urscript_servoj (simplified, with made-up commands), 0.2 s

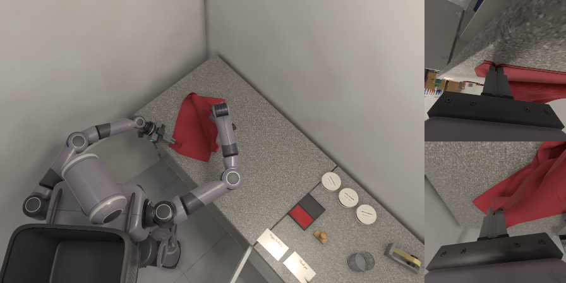R joints 87 61 -73 78 84 -82 -40, 563 -430 1017, 38 8 -92, -77 58 -27, 3. L joints 90 -14 -121 47 -18 42 104, 468 -201 891, -14 -72 -68, 98 -21 1, 4. Torso joints 363. Camera -214 -472 2509, 39 4 -92, 6 -100 -1
right: servoj([1.5164, 1.0672, -1.2667, 1.3554, 1.4617, -1.4227, -0.6968])
right: rq_move(248)
left: servoj([1.5742, -0.2420, -2.1088, 0.8256, -0.3174, 0.7398, 1.8191])
left: rq_move(245)
set_torso([0.363])

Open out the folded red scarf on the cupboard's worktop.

right: servoj([1.5179, 1.1188, -1.2569, 1.4368, 1.4524, -1.4222, -0.6560])
right: rq_move(255)
left: servoj([1.6227, -0.2277, -2.1115, 0.8668, -0.3247, 0.7571, 1.8328])
left: rq_move(248)
